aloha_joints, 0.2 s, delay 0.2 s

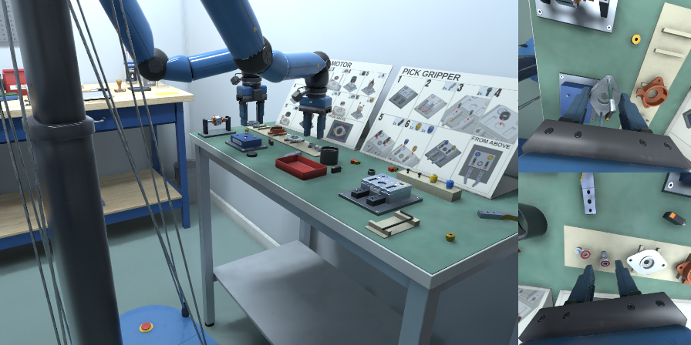R joints -9 31 58 0 -89 0, 610 -130 49, 0 0 -100, -17 99 0, 38. L joints -18 16 84 0 -100 -82, 516 71 69, 1 -1 -100, 98 -17 1, 53. Torso joints 843. Base. Camera -353 -926 380, 63 69 -36, 74 -67 1
[-0.318, 0.284, 1.474, 0.005, -1.748, -1.426, 0.57, -0.161, 0.545, 1.005, -0.003, -1.551, -0.009, 0.41, 0.843, 0.000, 0.000, 0.000]

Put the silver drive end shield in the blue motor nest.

[-0.444, 0.177, 1.608, 0.013, -1.774, -1.299, 0.48, -0.161, 0.548, 0.998, -0.004, -1.548, -0.008, 0.41, 0.843, 0.000, 0.000, 0.000]
